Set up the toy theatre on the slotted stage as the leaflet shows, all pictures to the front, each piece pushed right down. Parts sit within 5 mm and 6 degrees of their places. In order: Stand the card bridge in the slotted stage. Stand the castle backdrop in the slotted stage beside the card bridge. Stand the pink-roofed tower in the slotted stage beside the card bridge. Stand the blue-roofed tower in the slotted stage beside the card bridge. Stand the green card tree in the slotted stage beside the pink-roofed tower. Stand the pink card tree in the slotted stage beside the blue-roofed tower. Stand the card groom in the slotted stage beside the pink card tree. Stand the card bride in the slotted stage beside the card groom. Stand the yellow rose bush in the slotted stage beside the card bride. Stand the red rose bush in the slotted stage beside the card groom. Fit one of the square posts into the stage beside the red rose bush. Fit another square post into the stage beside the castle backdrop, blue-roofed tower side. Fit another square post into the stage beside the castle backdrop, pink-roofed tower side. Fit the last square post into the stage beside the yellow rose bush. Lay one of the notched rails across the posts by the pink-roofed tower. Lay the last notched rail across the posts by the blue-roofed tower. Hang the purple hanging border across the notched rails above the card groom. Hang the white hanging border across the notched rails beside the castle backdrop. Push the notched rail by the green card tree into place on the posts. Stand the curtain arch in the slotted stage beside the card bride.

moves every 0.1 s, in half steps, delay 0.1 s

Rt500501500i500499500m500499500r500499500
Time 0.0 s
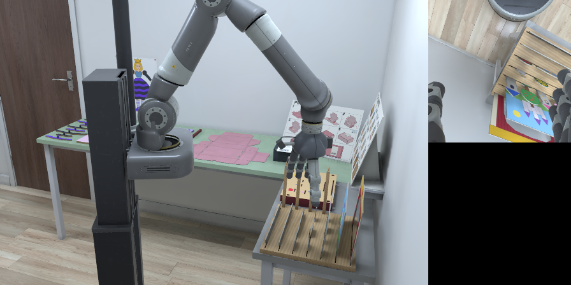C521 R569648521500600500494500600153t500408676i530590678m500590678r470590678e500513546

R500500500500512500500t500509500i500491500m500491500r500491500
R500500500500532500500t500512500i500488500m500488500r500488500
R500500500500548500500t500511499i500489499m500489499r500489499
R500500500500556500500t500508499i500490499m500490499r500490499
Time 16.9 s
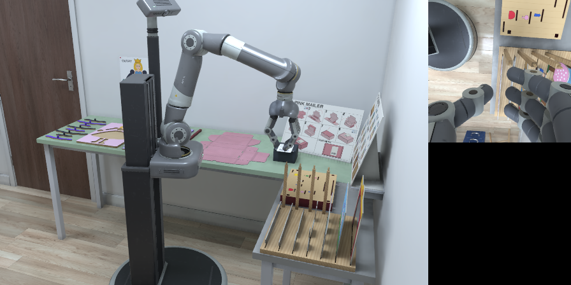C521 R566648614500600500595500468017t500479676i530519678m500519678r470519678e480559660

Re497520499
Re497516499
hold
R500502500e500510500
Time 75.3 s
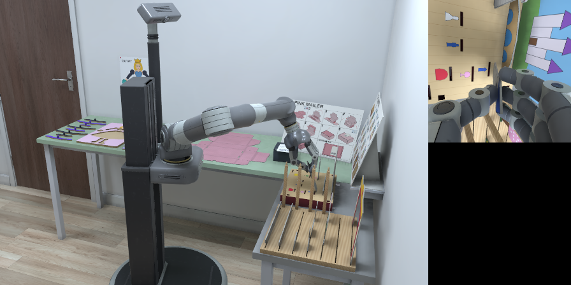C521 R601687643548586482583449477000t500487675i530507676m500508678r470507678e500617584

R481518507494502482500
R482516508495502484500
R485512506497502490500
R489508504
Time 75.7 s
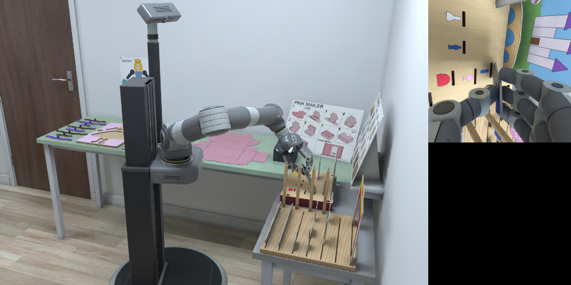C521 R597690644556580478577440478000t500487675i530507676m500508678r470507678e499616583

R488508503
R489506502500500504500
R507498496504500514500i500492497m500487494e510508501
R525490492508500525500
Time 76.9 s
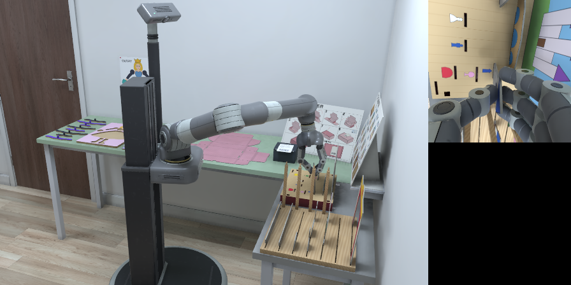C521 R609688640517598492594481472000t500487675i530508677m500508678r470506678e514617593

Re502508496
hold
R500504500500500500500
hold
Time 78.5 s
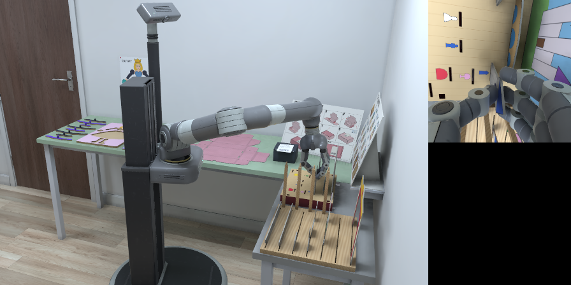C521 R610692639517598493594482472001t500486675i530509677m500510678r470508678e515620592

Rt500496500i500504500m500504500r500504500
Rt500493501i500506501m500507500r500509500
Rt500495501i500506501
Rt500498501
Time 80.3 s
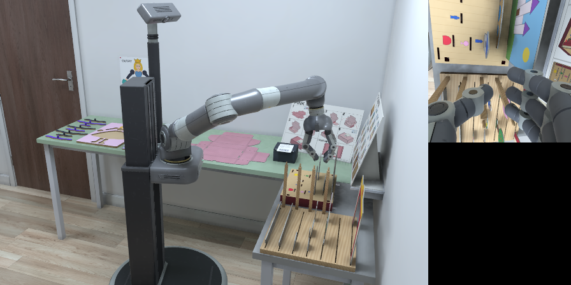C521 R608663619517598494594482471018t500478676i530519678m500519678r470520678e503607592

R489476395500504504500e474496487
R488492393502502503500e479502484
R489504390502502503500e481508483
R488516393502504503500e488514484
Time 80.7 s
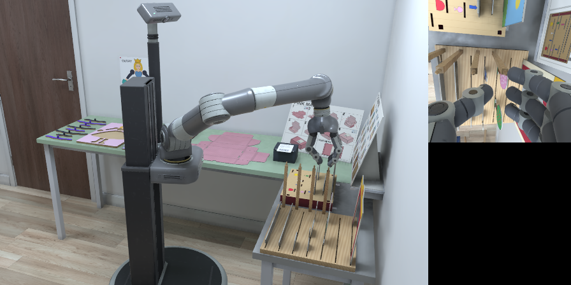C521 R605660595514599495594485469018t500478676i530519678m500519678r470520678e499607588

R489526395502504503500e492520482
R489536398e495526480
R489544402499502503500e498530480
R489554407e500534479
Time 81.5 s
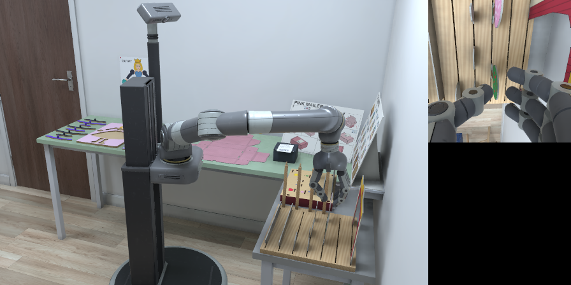C521 R601680555511599497593489466018t500478676i530519678m500519678r470520678e498621580

R498530485
R500516496
hold
hold
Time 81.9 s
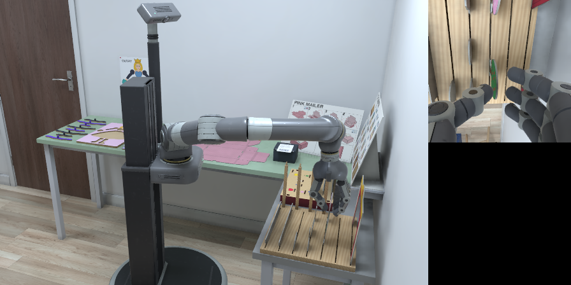C521 R601684553511599496593488466018t500478676i530519678m500519678r470520678e497623579

hold
R500500500
R500510500t500505500i500496500m500495500r500495500
R498528501
R497540502t500505500i500496500m500495500r500495500
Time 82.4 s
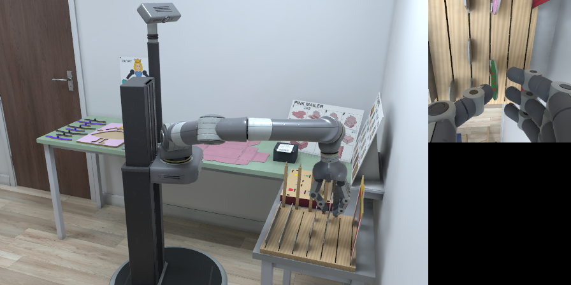C521 R600687553511599496593488466012t500481676i530517678m500516678r470516678e497624578

R497542502t500505500i500495500m500495500r500495500
R499530503499500498500t500505500m500495500r500495500e493520488
R501514502t500505500i500495500m500495500r500495500
Rt500505500i500495500m500495500r500494500
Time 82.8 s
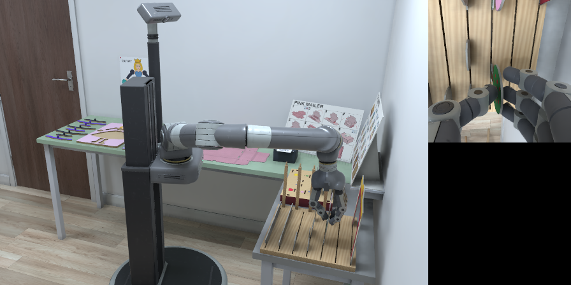C521 R600694553512599496593488466001t500487676i530511678m500510678r470511679e495628576

Rt500500499i500495500m500499500
Rt500504498i500499499m500498499r500498499
Rt500512494i500496498m500494497r500495497
Rt500520491i500493497m500491496r500492496
Rt500521490i500492496m500490496r500490495
R500496500i500492496
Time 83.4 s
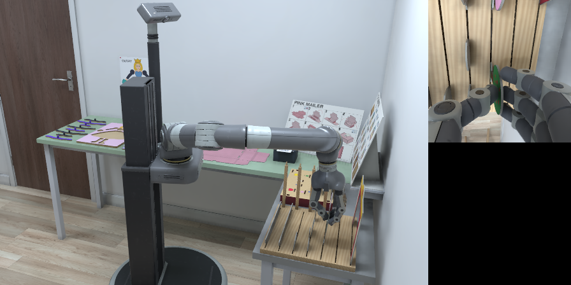C521 R600694553512599496593488466000t500488675i530509678m500509678r470509678e495628576

R500480500r500489495
R499460503t500519491
R500436512
R500418521e505460520
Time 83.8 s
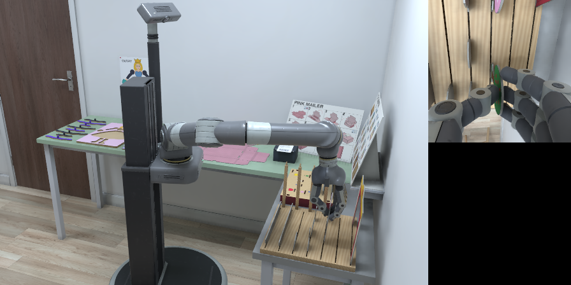C521 R600683555512599496593487466000t500489675i530510677m500509678r470509678e496623578

R501408534e503456524
R502408547499498498500e501452525
R504412558e499452526
R504418562499500498500e502454527
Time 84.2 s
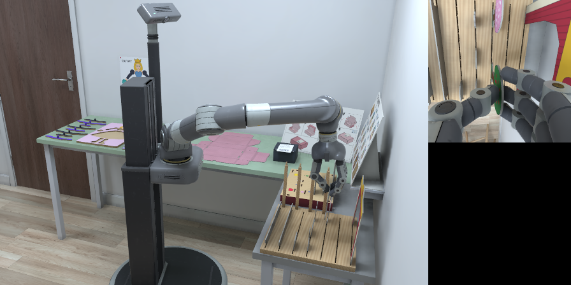C521 R601665564513599495593486467000t500489675i530510677m500509678r470509678e496613583

R504422567e501456530
R503426572501500497500e500460528
R504430579500500496500e497462527
R505436583498500497500e497464527
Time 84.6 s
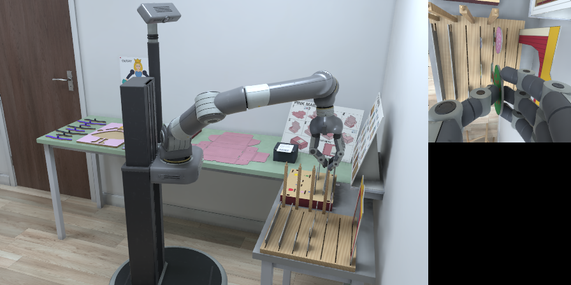C521 R602646582516599494593483467000t500489675i530510677m500509678r470509678e495603590

R505444588499500494500e497468523
R505456592498500492500e493474520
R505468595498500492500e494480517
R506476601497500490500e496484514
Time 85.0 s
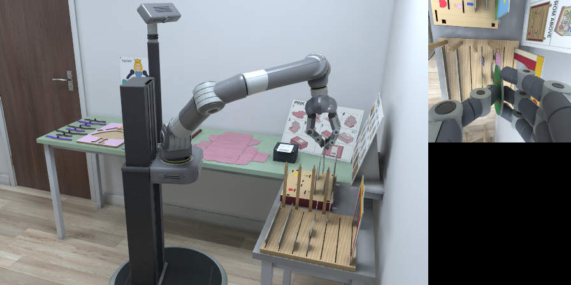C521 R603637604522597492591477467000t500489675i530510677m500509678r470509678e494597594

R505488604497500490500e498490508
R504500602498500489500t500518491i500490496m500489495r500490496e501494506
R504516602497498488500e506500503
R505526599497498488500e513506502
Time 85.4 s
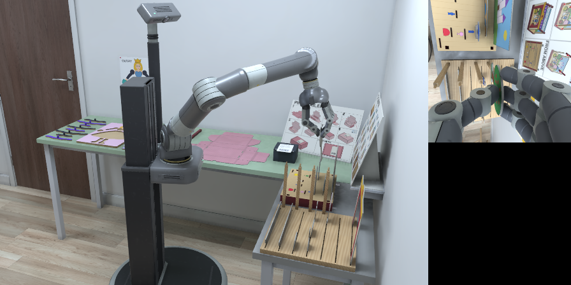C521 R604638624529595489589469468000t500489675i530510677m500509678r470509678e495595596

R504536597498500489500e521508504
R504546593498500492500e526510505
R504552590498498492500e532514507
R505556588498498492500e536516509
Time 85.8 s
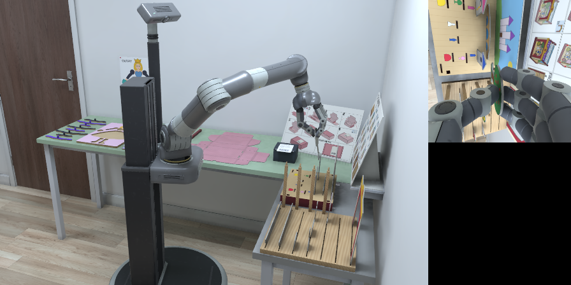C521 R605649647536592486587461469000t500489675i530510677m500509678r470509678e500597598

R503562584499500494500
R504566581500500496500
R504566579500500496500
R504566579500500496500e550526522
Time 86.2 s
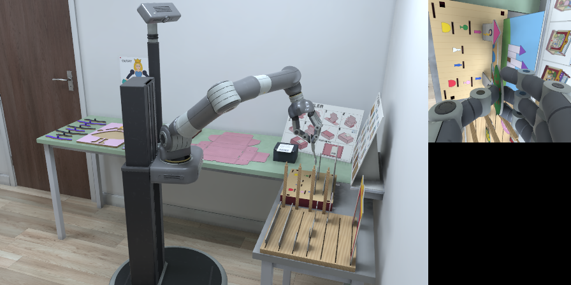C521 R606662663539591485585458469000t500489675i530510677m500509678r470509678e510600603

R504566579
R504566574501498497500
R503558565
R502546550501500497500
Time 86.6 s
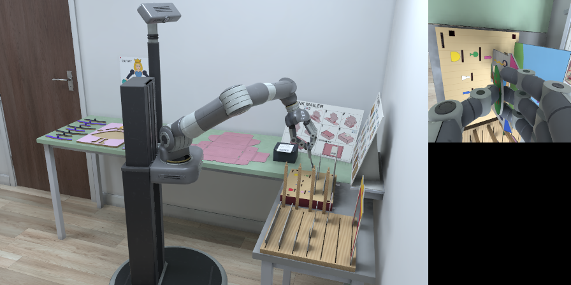C521 R607678681541590485585456470000t500489675i530510677m500509678r470509678e521605610

R499538531e526520513
R499530514e516520500
R499516503
hold
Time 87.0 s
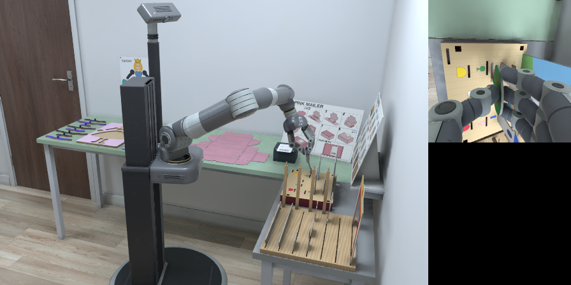C521 R607683684542590485584456470000t500489675i530510677m500509678r470509678e525608612

hold
R490506503497498490500
R482514506494498482500
R477516509492498479500
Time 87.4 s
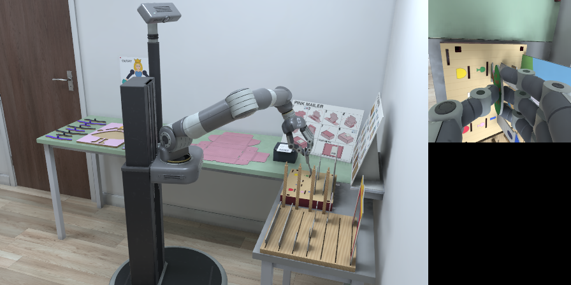C521 R605685685550585483580447472000t500489675i530510677m500509678r470509678e524607612

R479518508492498479500
R479518508493498481500
R478516506494500482500
R482514506496500489500
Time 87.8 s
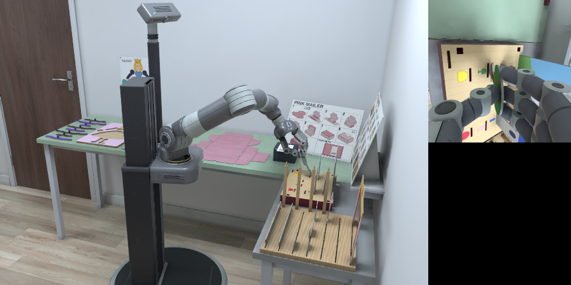C521 R601689686561576479572435475000t500489675i530510677m500509678r470509678e524605613

R489508504
R490506503
R492506502499500503500e503508498
R506498499504500514500
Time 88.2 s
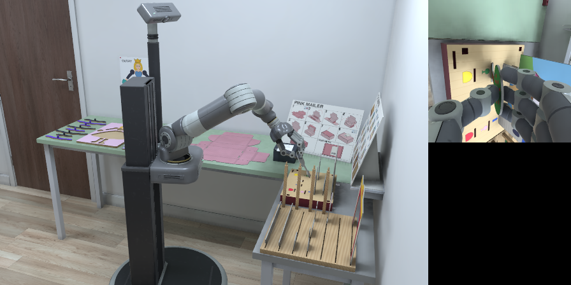C521 R599690687560577479573436476000t500489675i530510677m500509678r470509678e524605614

R524488490508500525500
R534486487511500531500
R537488488512500532500
R537490488512500528500
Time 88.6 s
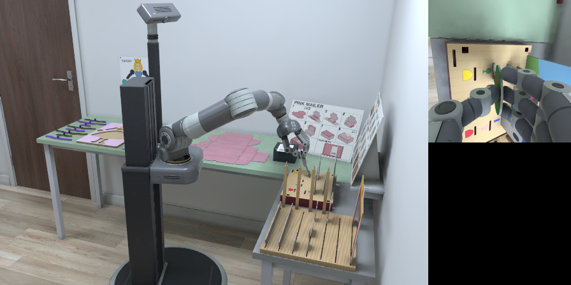C521 R606687685541590486585457471000t500489675i530510677m500509678r470509678e525609612

R537494488509500523500
R534496487508500521500
R531500489507500519500e520522507
R519502493504500511500
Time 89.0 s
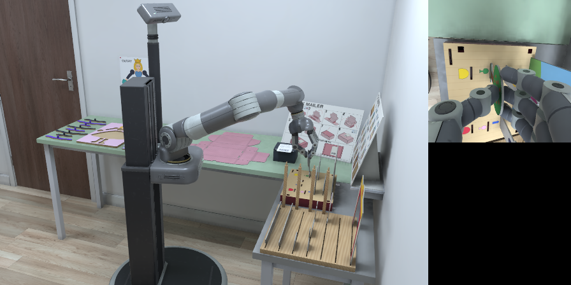C521 R612686683528596491591471469000t500489675i530510677m500509678r470509678e529613614

R508502498
hold
hold
R502504499500500496500
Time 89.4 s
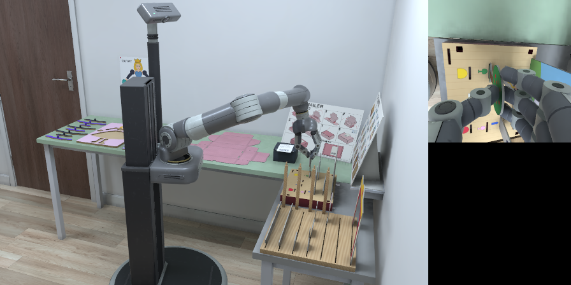C521 R613686682526596492591473469000t500489675i530510678m500509678r470509678e530614614

R502508499499500494500
R503512498498500492500
R503512498498500492500
R502512499498500492500
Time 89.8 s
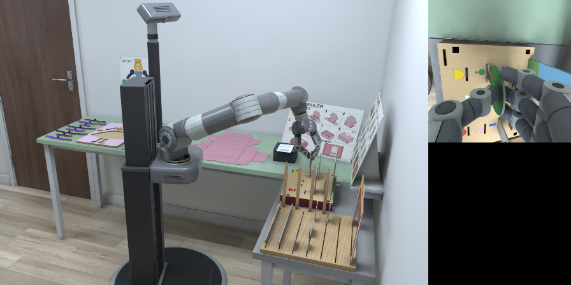C521 R613688682531595490590468470000t500489675i530510678m500509678r470509678e529614613

R503512498498500492500
R503512498496500493500
R503512498497500495500
R502510499500500496500t500517492i500489495m500488494
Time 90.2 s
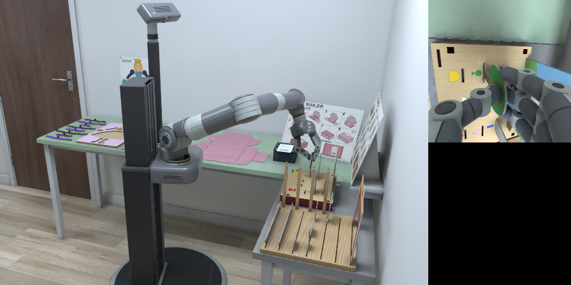C521 R614689682536593488588463470000t500489675i530511678m500510678r470509678e529613613

hold
hold
Rt500512495i500491496m500490496r500492497
R502510499t500504498i500497499m500497499r500497499
Rt500499500i500501500m500501500r500501500
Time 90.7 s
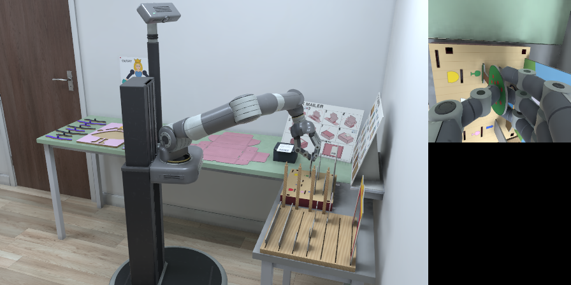C521 R614689682536592489588462470000t500489675i530511678m500511678r470510678e529613612

Rt500498500i500502500m500502500r500502500
Rt500496501i500503500m500503500r500503500
Rt500495500i500503499m500503499r500503499
Rt500493501i500505500m500505500r500506500
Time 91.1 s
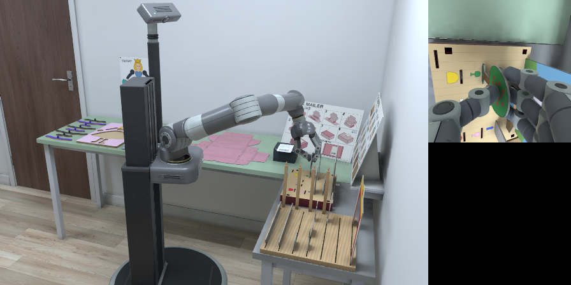C521 R614690682536593489588462470006t500485675i530515678m500515678r470514678e529614612

Ri500503500m500504500r500505500
hold
hold
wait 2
R500482500t500498500i500502500m500502500r500502500
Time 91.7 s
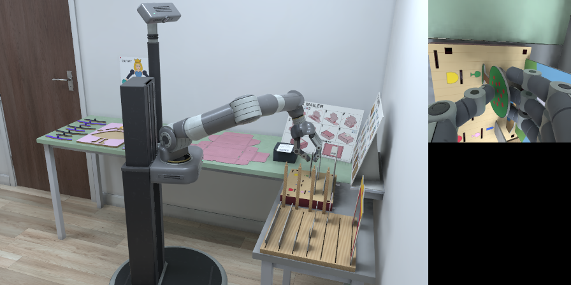C521 R614690682536593489588462470014t500481676i530517678m500518678r470518678e529614612

R500464500
R498452501t500498500r500501500
R501448497e490480506
R500458488e489486497
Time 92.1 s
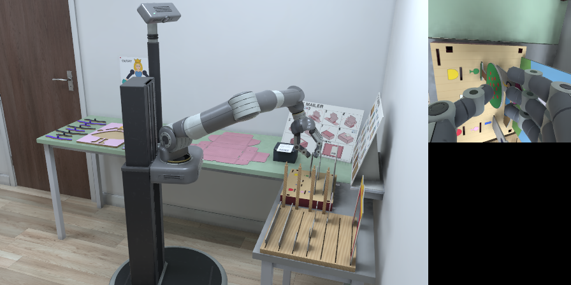C521 R614680682536592489588462470018t500479676i530519678m500519678r470519678e527609613

R499472475e484488489
R500474449499500503500e474490476
R500470428e465492465
R500468412502500503500e459494457
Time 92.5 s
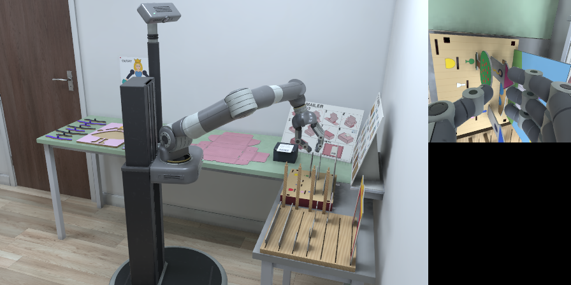C521 R614675674535593488588463471018t500479676i530519678m500520678r470519678e521607608

R499470403503502505500e456494456
R500472401505502509500e459496462
R500472401503500510500e465498467
R500472401503500510500e469498474
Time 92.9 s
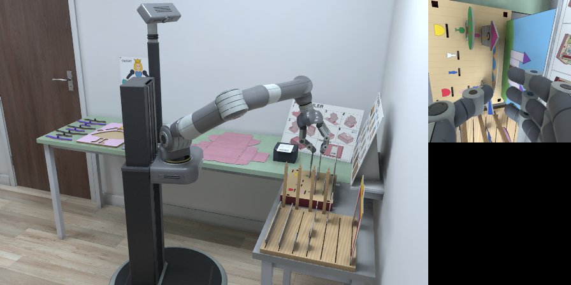C521 R614668652531595491589468469018t500479676i530519678m500520678r470519678e512606599

R500474401504502511500e474496480
R501474400505502513500e480496486
R501476400505500513500e486498492
R500480401504500511500e490500494
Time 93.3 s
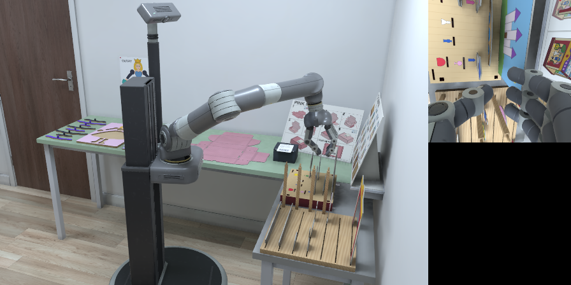C521 R614662630522597495592477468018t500479676i530519678m500520678r470519678e507606595

R500484401503502510500e494500494
R500490401502502508500e497504495
R499500403501500506500e501508495
R500514417500500504500e502512492
